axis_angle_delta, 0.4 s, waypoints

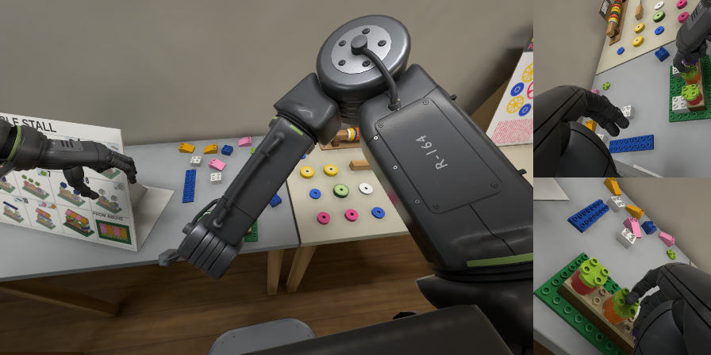R 352 50 63, 1 0 -100, 100 -6 1, 43, tips 13 2 99, 12 78 99, 5 36 62, -9 34 55, -18 33 50. L 422 238 202, 0 0 -100, -50 87 0, 54, tips 12 -6 104, 20 -73 105, 6 -73 105, -8 -34 55, -18 -33 50. Base. Head -10 50. Camera 127 -12 523, 63 -11 -77, -17 -98 0

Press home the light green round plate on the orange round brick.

right position: 0.0 -0.1 -1.2; rotation: -0.24 0.36 -0.90 0.7; gripper: 4.2; thumb: -0.1 0.0 0.0; index: 0.0 -0.1 0.2; middle: 0.0 0.0 0.0; ring: 0.0 0.0 -0.1; little: 0.1 0.0 -0.1
left position: 0.1 0.0 0.0; rotation: 0.05 0.30 0.95 0.5; gripper: 5.4; thumb: 0.0 0.0 0.0; index: 0.0 0.0 0.0; middle: 0.0 0.0 0.0; ring: 0.0 0.1 -0.1; little: 0.0 0.0 0.0
base: 0.1 0.0 0.0
